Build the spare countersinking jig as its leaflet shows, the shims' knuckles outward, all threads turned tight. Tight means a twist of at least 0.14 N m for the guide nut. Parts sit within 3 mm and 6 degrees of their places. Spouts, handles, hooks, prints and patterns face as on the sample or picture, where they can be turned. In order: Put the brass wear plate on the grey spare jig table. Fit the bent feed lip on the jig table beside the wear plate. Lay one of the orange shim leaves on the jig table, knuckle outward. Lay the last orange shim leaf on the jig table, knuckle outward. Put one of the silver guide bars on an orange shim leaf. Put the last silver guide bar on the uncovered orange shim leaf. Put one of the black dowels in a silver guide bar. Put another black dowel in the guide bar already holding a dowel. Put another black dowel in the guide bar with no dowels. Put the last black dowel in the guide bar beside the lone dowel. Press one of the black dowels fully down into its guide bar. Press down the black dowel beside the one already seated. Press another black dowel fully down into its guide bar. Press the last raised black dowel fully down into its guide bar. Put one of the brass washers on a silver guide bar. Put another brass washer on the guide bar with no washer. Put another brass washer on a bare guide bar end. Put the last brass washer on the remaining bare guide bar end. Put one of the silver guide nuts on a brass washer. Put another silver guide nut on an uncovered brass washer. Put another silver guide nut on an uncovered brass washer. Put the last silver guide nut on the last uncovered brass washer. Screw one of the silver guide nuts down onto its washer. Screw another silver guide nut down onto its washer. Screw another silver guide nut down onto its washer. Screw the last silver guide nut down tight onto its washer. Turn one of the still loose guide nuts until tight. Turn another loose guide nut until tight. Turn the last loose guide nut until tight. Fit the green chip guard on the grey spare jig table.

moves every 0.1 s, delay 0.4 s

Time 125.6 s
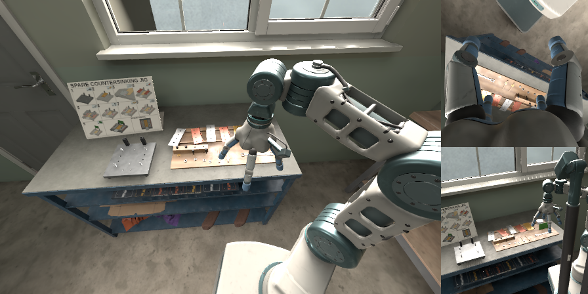C548 R524604332500600500403500523160t500407658i593500658m500593658r407500658e574548283

hold
R500497500
R500490500e500491500
R500482500e500482500
R500475500e500477500
R500473500e500477499
R500475500e500477500
R500480500e500478501
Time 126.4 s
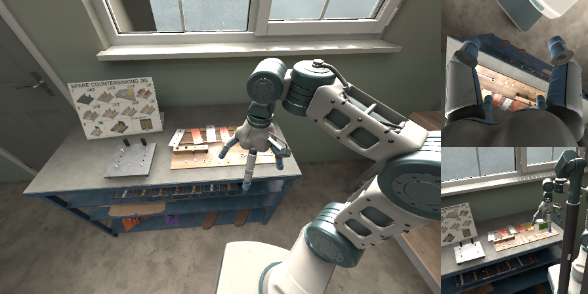C548 R524604332500600500403500523160t500407658i593500658m500593658r407500658e574549283

R500489500e500485501
Re500495500
hold
hold
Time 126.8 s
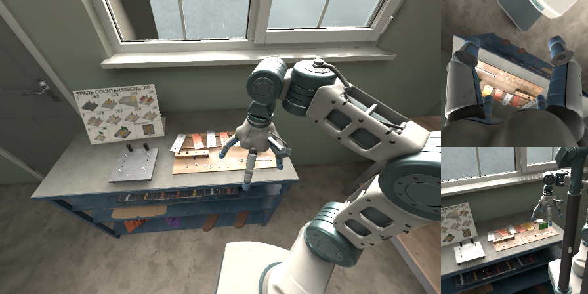C548 R524604332500600500403500523160t500407658i593500658m500593658r407500658e574548283

hold
hold
B500500502
B500500508
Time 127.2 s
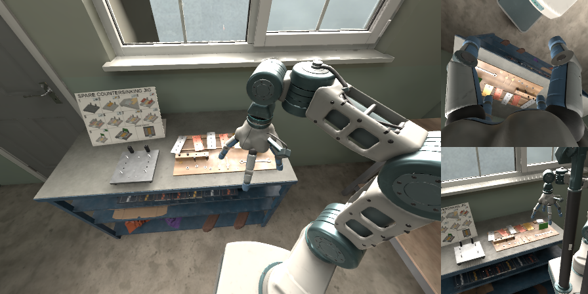C548 R524604332500600500403500523160t500407658i593500658m500593658r407500658e574548283

B500500516
B500500525
B500500533
B500500540
B500500546
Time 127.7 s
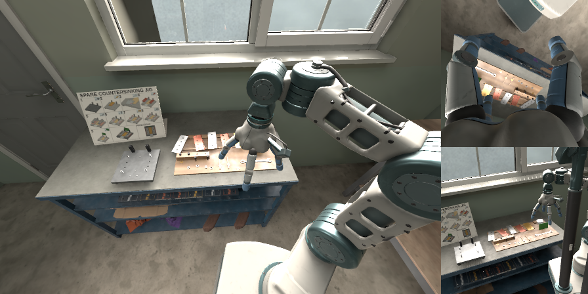C548 R523604332500600500403500523160t500407658i593500658m500593658r407500658e574548283

B500500552
R499500500 B500500558
B500500564
B500500569
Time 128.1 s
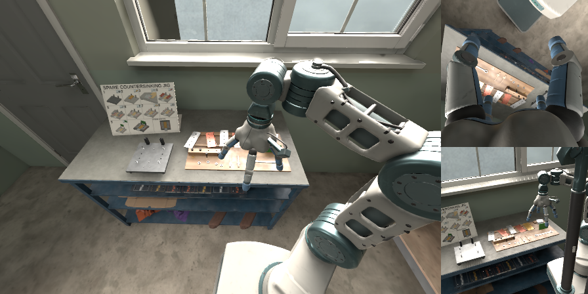C548 R524604332500600500403500523160t500407658i593500658m500593658r407500658e574548283

R500499499 B500500573
B500500576
B500500579
B500500581
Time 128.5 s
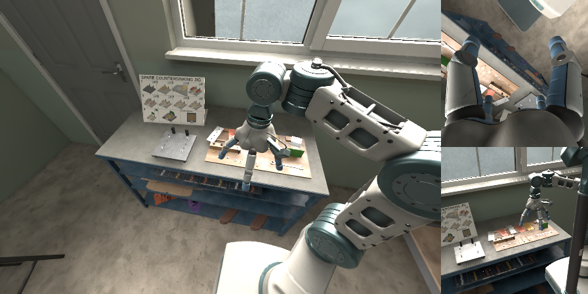C548 R523604332500600500403500523160t500407658i593500658m500593658r407500658e575548282

R499500500 B500500583
B500500583
B500500583
B500500582
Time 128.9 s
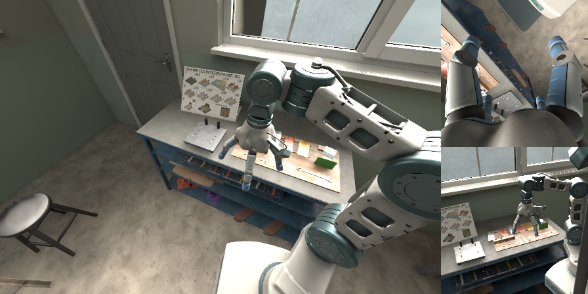C548 R523604332500600500403500523160t500407658i593500658m500593658r407500658e576548282

B500500580
B500500577
B500500573
R501500500 B500500569
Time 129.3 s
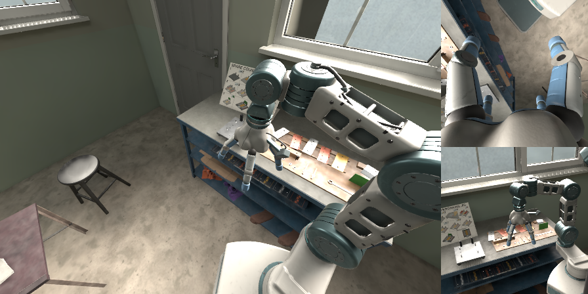C548 R523604332500600500403500523160t500407658i593500658m500593658r407500658e575548282

B500500565
B500500559
B500500553
B500500546
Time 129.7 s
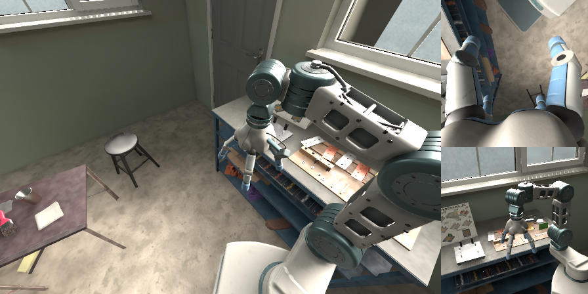C548 R523604332500600500403500523160t500407658i593500658m500593658r407500658e575548282

B500500540
B500500533
R501500500 B500500525
B500500517
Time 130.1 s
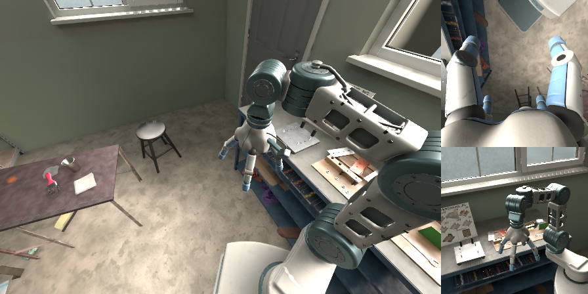C548 R523604332500600500403500523160t500407658i593500658m500593658r407500658e575548283

B500500509
hold
hold
hold
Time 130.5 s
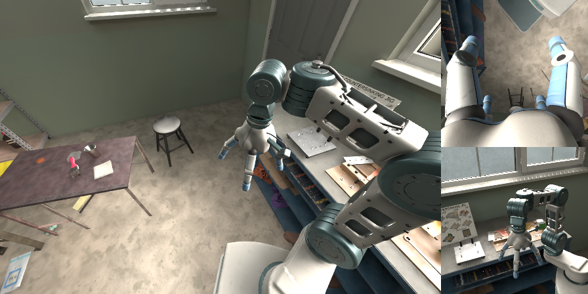C548 R523604332500600500403500523160t500407658i593500658m500593658r407500658e574548283

B504500500
B516500499
B530500499
B540500498
B539500498
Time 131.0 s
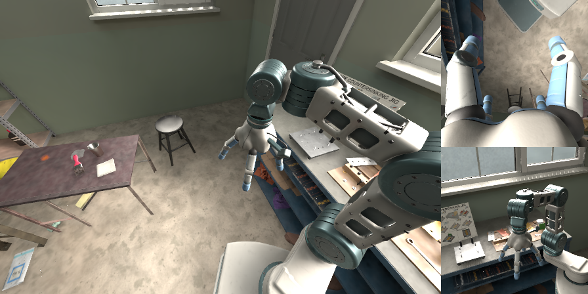C548 R523604332500600500403500523160t500407658i593500658m500593658r407500658e574548283

B528500498
hold
hold
R499499498 B500500500
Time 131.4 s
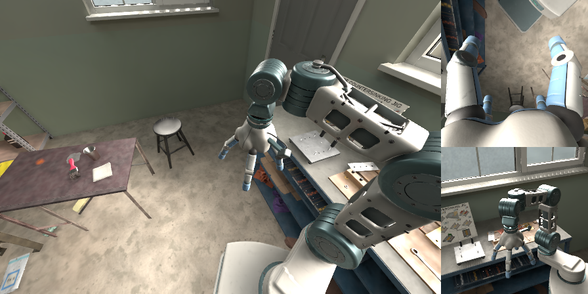C548 R523604332500600500403500523160t500407658i593500658m500593658r407500658e574548283

R500500501 B502500497
B504500490
B506500480
R501500499 B508500470
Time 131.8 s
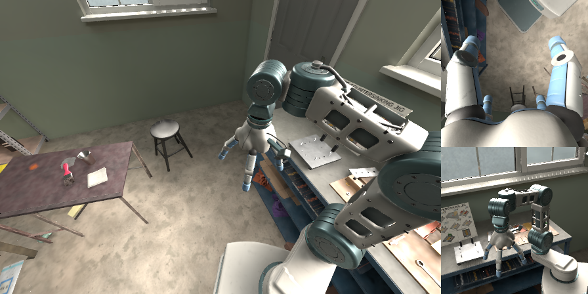C547 R523604332500600500403500523160t500407658i593500658m500593658r407500658e574548283

B511500461
B514499452
R501500501 B516499444
B518499438
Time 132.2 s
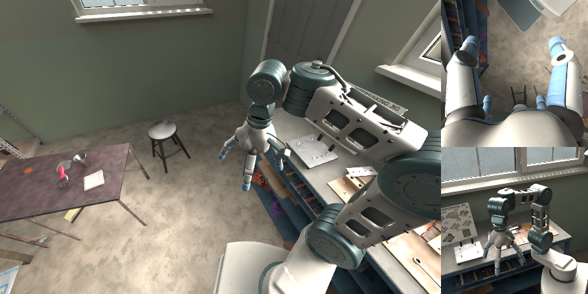C547 R523604332500600500403500523160t500407658i593500658m500593658r407500658e575548283

B520499433
B521499428
B522498424
B523498421
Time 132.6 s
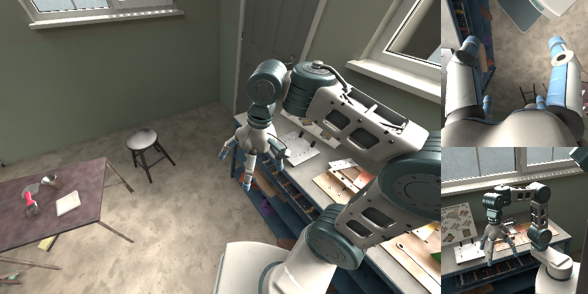C548 R524604332500600500403500523160t500407658i593500658m500593658r407500658e576548283

R501500500 B524498420
B524498421
B523498422
B522498425
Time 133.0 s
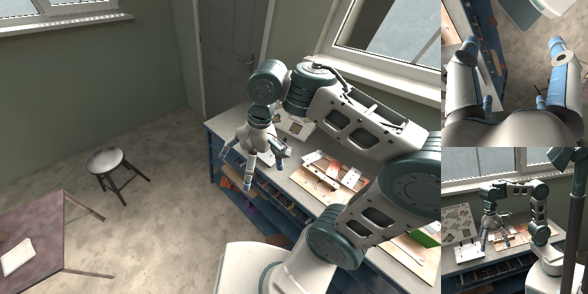C548 R524604332500600500403500523160t500407658i593500658m500593658r407500658e574548283

B521498429
B520498434
B518499440
B516499447
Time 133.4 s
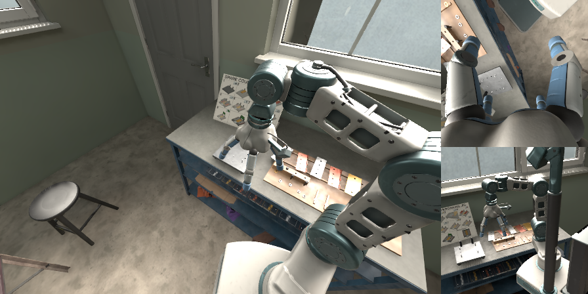C548 R524604332500600500403500523160t500407658i593500658m500593658r407500658e574548283

B513499454
B511499461
R499500499 B509499471
B506499480
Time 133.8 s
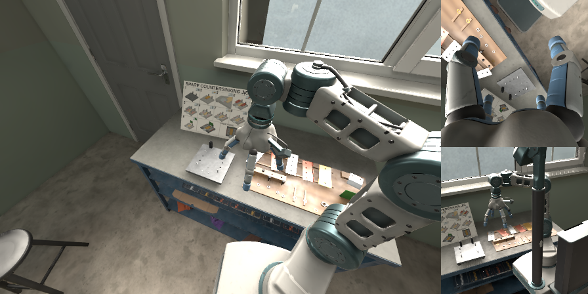C548 R524604332500600500403500523160t500407658i593500658m500593658r407500658e574548283

B503499490
R499499499
hold
hold
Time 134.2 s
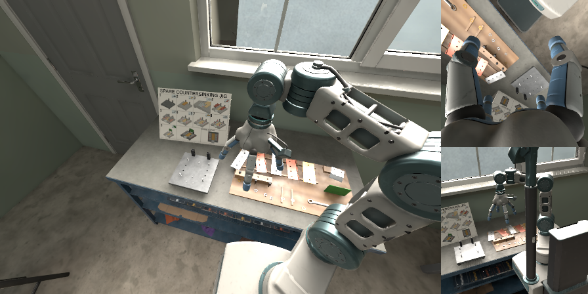C548 R524604332500600500403500523160t500407658i593500658m500593658r407500658e574548283

hold
R504503502500499500500t500507500i493500500m500493500r507500500e504500495 B500500500
R510506504t500512500i488500500m500488500r512500500e507500492
R518509506500498500500t500511500
